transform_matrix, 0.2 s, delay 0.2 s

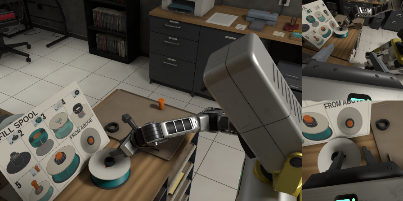R 551 -185 889, 71 -10 -70, -8 -100 6, 57. L 346 276 1072, 17 -88 -44, -98 -10 -18, 110. Base. Camera 143 504 1675, 30 -76 -58, -92 -38 2
right matrix: 0.702 -0.082 0.707 0.551 -0.018 -0.995 -0.098 -0.185 0.712 0.056 -0.700 0.889; gripper: 0.057
left matrix: -0.116 -0.978 0.171 0.346 -0.459 -0.100 -0.883 0.276 0.881 -0.181 -0.438 1.072; gripper: 0.110
base: 0.000 0.000 0.000

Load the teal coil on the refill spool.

right matrix: 0.703 -0.081 0.707 0.552 -0.018 -0.995 -0.096 -0.187 0.711 0.055 -0.701 0.902
